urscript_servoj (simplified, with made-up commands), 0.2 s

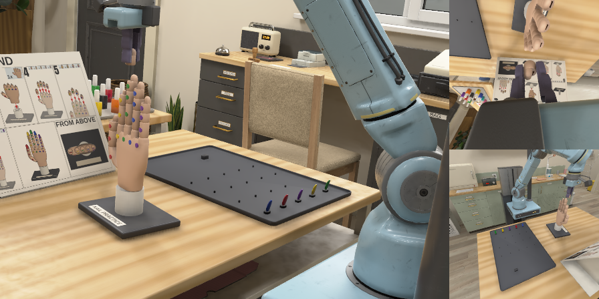R joints -33 29 -31 76 -13 94 135, 588 124 313, 1 0 -100, -31 95 0, 18. Torso joints 502. Base. Camera -269 901 466, 60 -75 -27, -76 -64 10
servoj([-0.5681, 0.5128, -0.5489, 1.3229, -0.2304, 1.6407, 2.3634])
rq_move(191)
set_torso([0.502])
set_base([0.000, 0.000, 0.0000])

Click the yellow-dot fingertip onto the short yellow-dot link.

servoj([-0.5884, 0.5268, -0.5559, 1.3524, -0.1981, 1.5912, 2.4229])
rq_move(255)
set_base([0.000, 0.000, -0.0002])
